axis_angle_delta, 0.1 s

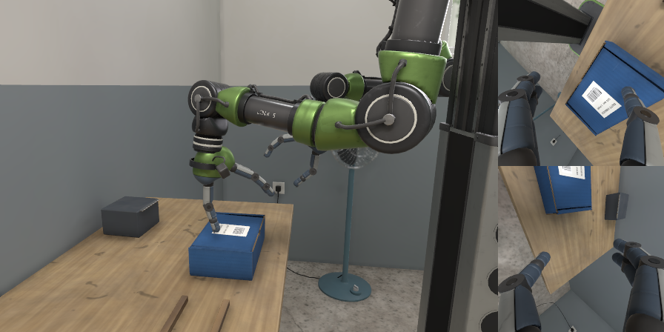R 303 -163 185, 71 0 -71, 71 0 71, 94, tips 0 -56 146, 12 55 147, -12 55 148. L 381 50 142, -48 -23 -85, 77 36 -53, 123, tips 0 72 147, 12 -68 149, -12 -68 149. Base. Camera 248 768 396, 16 -96 -22, -99 -16 0

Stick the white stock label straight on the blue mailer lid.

right position: -0.3 -2.0 1.5; rotation: -0.65 -0.51 -0.57 0.2; gripper: 12.6; thumb: 0.0 -1.9 -0.1; index: 0.0 1.4 0.0; middle: 0.0 1.4 0.0
left position: -1.9 5.7 3.0; rotation: 0.34 0.76 -0.56 0.3; gripper: 12.6; thumb: 0.0 0.3 -0.1; index: 0.0 -0.6 -0.3; middle: 0.0 -0.6 -0.3
base: 0.0 0.0 0.0
